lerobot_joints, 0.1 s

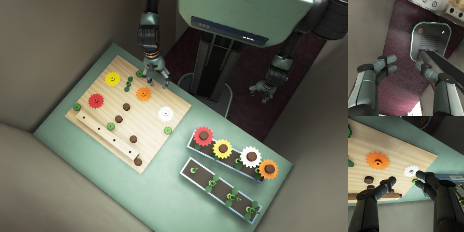R joints -60 17 137 20 -51 -90, 205 -212 129, 39 24 -89, -17 97 19, 41, tips 0 -30 146, 12 28 147, -12 28 147. L joints -59 3 114 0 -55 93, 54 254 -12, 0 3 -100, 1 -100 -3, 39, tips 0 29 145, 12 -28 147, -12 -28 147. Torso joints 907. Base. Camera 586 -19 1168, -24 -7 -97, -32 95 1
{"right_j1.pos": -59.6, "right_j2.pos": 16.9, "right_j3.pos": 137.3, "right_j4.pos": 20.0, "right_j5.pos": -51.5, "right_j6.pos": -89.9, "right_grip.pos": 32, "right_thumb_x.pos": 0.0, "right_thumb_y.pos": -29.7, "right_thumb_z.pos": 145.8, "right_index_x.pos": 11.5, "right_index_y.pos": 28.4, "right_index_z.pos": 146.6, "right_middle_x.pos": -11.5, "right_middle_y.pos": 28.1, "right_middle_z.pos": 146.6, "left_j1.pos": -58.7, "left_j2.pos": 2.6, "left_j3.pos": 113.8, "left_j4.pos": -0.3, "left_j5.pos": -54.9, "left_j6.pos": 93.0, "left_grip.pos": 31, "left_thumb_x.pos": 0.0, "left_thumb_y.pos": 28.8, "left_thumb_z.pos": 145.4, "left_index_x.pos": 11.5, "left_index_y.pos": -27.8, "left_index_z.pos": 146.7, "left_middle_x.pos": -11.5, "left_middle_y.pos": -27.8, "left_middle_z.pos": 146.7, "t1.pos": 907.5, "forward.pos": 0.0, "left.pos": 0.0, "turn_left.pos": 0.0}

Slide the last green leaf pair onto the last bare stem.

{"right_j1.pos": -59.3, "right_j2.pos": 19.7, "right_j3.pos": 136.1, "right_j4.pos": 14.7, "right_j5.pos": -48.9, "right_j6.pos": -76.0, "right_grip.pos": 33, "right_thumb_x.pos": 0.0, "right_thumb_y.pos": -29.8, "right_thumb_z.pos": 145.8, "right_index_x.pos": 11.5, "right_index_y.pos": 28.4, "right_index_z.pos": 146.6, "right_middle_x.pos": -11.5, "right_middle_y.pos": 28.1, "right_middle_z.pos": 146.5, "left_j1.pos": -58.7, "left_j2.pos": 2.5, "left_j3.pos": 113.8, "left_j4.pos": -0.4, "left_j5.pos": -55.0, "left_j6.pos": 93.0, "left_grip.pos": 31, "left_thumb_x.pos": 0.0, "left_thumb_y.pos": 29.4, "left_thumb_z.pos": 146.1, "left_index_x.pos": 11.5, "left_index_y.pos": -28.0, "left_index_z.pos": 147.0, "left_middle_x.pos": -11.5, "left_middle_y.pos": -28.0, "left_middle_z.pos": 147.0, "t1.pos": 907.5, "forward.pos": -0.1, "left.pos": 0.1, "turn_left.pos": 0.0}
